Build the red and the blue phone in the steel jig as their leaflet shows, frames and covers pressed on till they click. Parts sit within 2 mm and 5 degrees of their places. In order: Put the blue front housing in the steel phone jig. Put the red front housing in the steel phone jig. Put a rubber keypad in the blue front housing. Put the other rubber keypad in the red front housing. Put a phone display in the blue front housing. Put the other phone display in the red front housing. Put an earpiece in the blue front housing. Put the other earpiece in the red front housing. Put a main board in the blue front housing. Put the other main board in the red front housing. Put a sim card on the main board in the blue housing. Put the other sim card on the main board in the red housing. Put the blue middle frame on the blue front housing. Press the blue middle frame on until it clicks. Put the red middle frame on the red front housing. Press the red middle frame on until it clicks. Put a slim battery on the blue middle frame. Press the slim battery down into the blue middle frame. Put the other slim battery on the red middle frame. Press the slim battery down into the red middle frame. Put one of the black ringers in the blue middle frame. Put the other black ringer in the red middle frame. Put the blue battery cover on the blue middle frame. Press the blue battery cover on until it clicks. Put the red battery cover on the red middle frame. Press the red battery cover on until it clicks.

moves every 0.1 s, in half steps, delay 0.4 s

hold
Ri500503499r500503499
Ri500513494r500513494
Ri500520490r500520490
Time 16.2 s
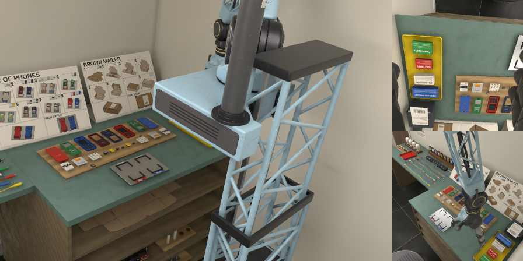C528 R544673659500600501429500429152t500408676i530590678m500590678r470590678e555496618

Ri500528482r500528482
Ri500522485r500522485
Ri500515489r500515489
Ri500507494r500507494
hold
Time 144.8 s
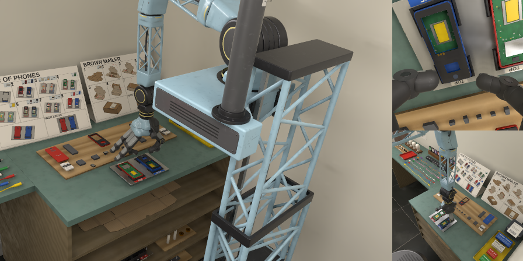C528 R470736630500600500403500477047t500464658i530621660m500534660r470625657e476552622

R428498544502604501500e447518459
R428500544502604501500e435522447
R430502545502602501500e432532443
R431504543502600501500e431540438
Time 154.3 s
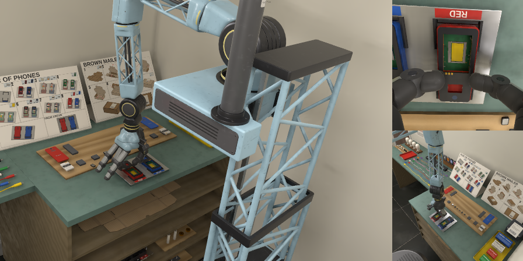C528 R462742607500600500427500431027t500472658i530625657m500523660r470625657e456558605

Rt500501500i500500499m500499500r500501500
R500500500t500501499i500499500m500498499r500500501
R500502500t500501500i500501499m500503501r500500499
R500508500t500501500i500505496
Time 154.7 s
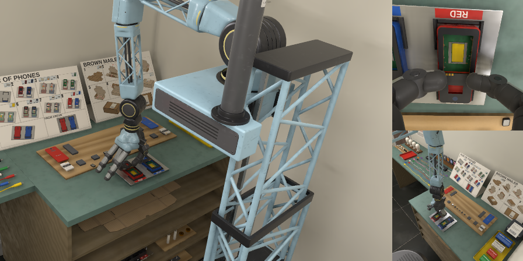C528 R462743607500600500427500431021t500476658i530624657m500520660r470624657e456558605

R500514500i500505496r500501499
R500514500
R498516499t500500501m500501501
R498522499
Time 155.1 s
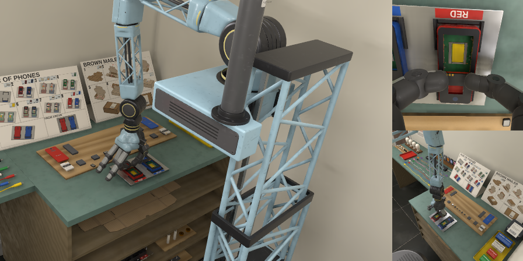C528 R462743607500600500427500431019t500477658i530622659m500519659r470623657e456559605

R500524500500500500500t500500502m500501502
Ri500500499r500499501
R498522499t500499502i500499500m500501502r500497502
Rr500497503
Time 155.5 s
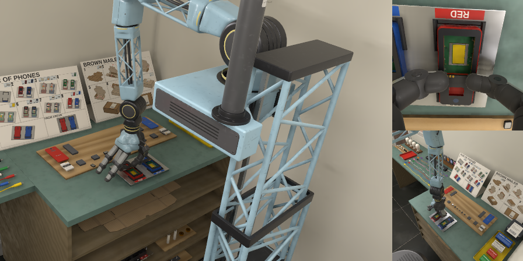C528 R463744607500600500427500431020t500477656i530624658m500520658r470625657e455560605

Ri500502498r500497503
R498516499i500505496
R498496499t500498503m500502503r500499500
R499472502t500496503m500504503r500502498
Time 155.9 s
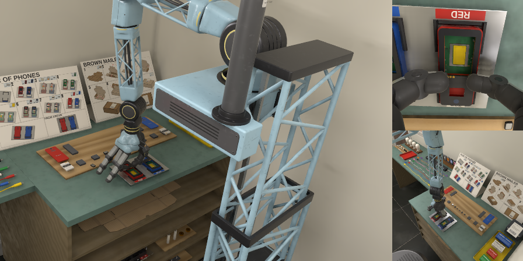C528 R463745607500600500427500431021t500477655i530618662m500521657r470622659e455560604

R507458522t500495502i500504496m500506502r500504497
R518456545
R528468573500498500500t500497500
R533474595t500498500i500504496
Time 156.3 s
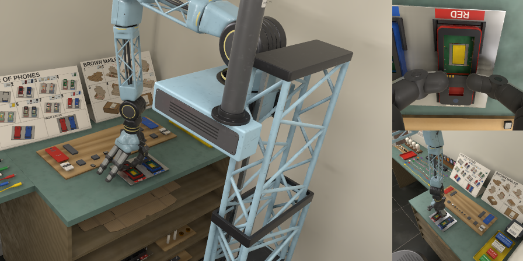C528 R462743607500600500427500431024t500475657i530622659m500522659r470621660e455558604

R538480602
R539486605
R539490605500498500500
R538494607
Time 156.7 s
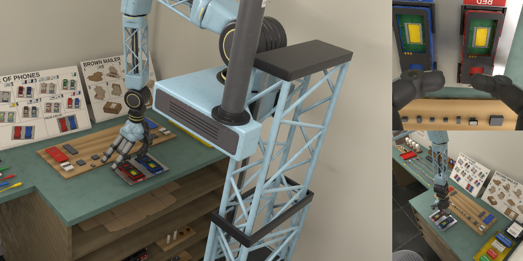C528 R467735621500600500428500430031t500472657i530621660m500527660r470625657e467550614

R538496607e600512555
R538498607e601514549
R539500605502498501500e601520544
R539504605e596530540
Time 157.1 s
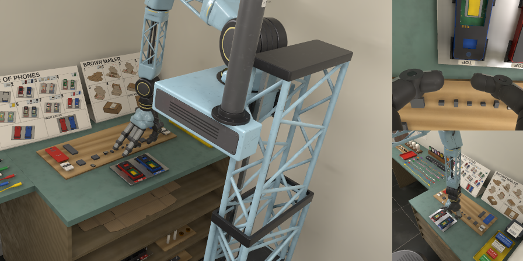C528 R475733643500600500429501430032t500471658i530621660m500527660r470625657e489549629

R539508605e588538534
R536510606e582544528
R537516604500498500500e573554524
R536518601
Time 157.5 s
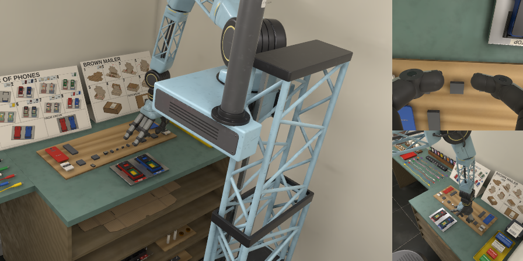C528 R483733665500600501430501429032t500471658i530621660m500527660r470625657e510554639

R529522580
R521522556
R509516527
hold
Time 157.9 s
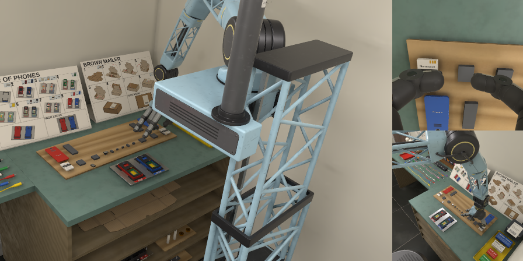C528 R491735687501600500430501428032t500471658i530621660m500527660r470625657e526565644

R498500499502500501500
hold
R500502500
R502518501
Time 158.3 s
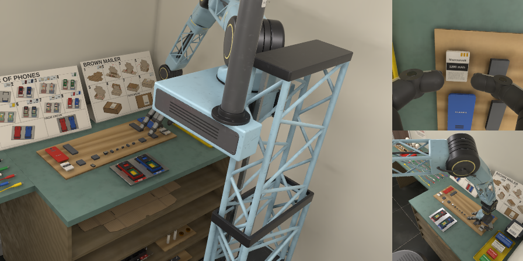C528 R494739694501600500430501428032t500471658i530621660m500527660r470625657e530571645

R502532501502500501500
R503532499
R502520501
R500510500
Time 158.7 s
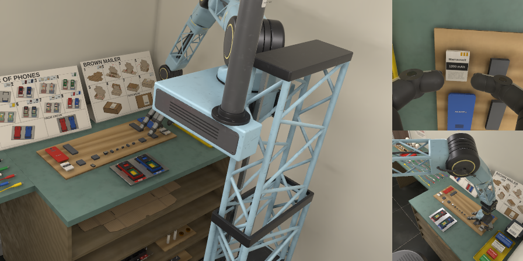C528 R494740694500600501430501428032t500471658i530621660m500527660r470625657e530572645

R500506500
hold
hold
hold
